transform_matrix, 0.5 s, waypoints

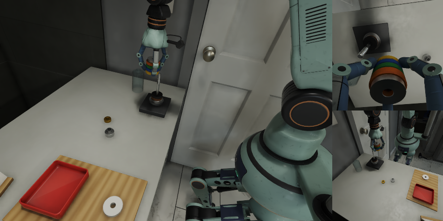R 442 -116 221, 0 0 -100, 59 81 0, 43, tips 0 -29 147, 26 14 146, -26 15 146. Base. Camera 282 487 521, 11 -78 -62, -96 -23 13
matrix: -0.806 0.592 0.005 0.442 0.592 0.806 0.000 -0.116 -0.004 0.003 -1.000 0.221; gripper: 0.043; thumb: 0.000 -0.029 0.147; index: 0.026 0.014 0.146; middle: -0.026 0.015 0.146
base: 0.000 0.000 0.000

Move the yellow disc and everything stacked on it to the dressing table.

matrix: -0.805 0.593 0.002 0.460 0.593 0.805 0.000 -0.049 -0.002 0.001 -1.000 0.162; gripper: 0.028; thumb: 0.000 -0.018 0.143; index: 0.012 0.007 0.141; middle: -0.012 0.006 0.141
